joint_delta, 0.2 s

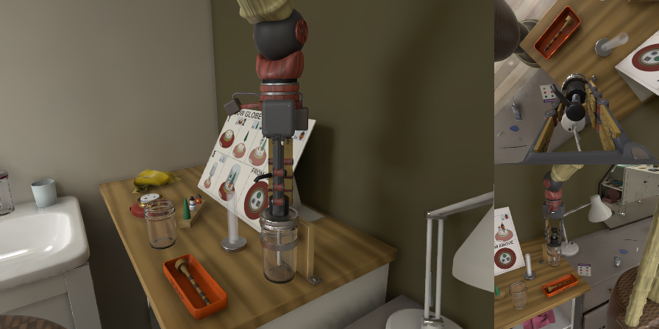R joints -26 9 27 100 0 44 61, 495 233 159, -1 0 -100, 58 82 -1, 39. Torso joints 264. Camera 213 -225 382, 42 87 -28, 90 -44 -3

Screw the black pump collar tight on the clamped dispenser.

R500500500500501500502510
